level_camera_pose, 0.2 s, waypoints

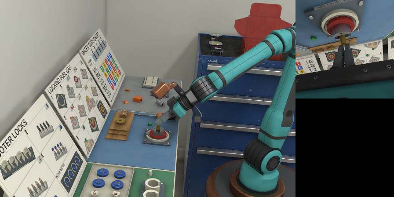R 86 747 1433, -72 69 6, -10 -1 -100, 4. Camera 1627, 2 41 91, 100 -5 0
R522687608428569506490499400004

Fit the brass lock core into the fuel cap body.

R521689608428569506490499400000
